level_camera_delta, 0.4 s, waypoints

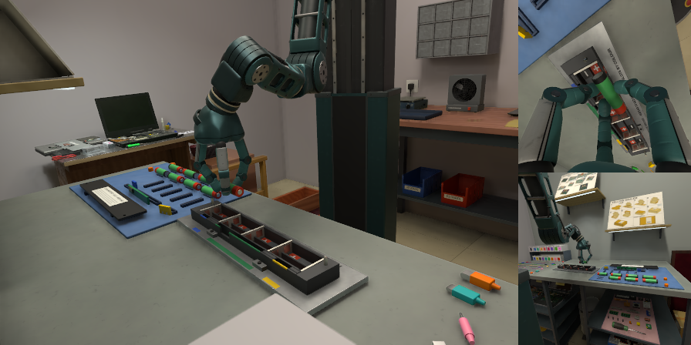R -85 228 678, 0 100 1, 92 1 -39, 21, tips 0 -17 151, 20 11 152, -14 8 150. Base. Camera 1161, -2 29 96, 100 8 0

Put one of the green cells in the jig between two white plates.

R512517425499502500485t500504498i489493495m506497497 B500500500
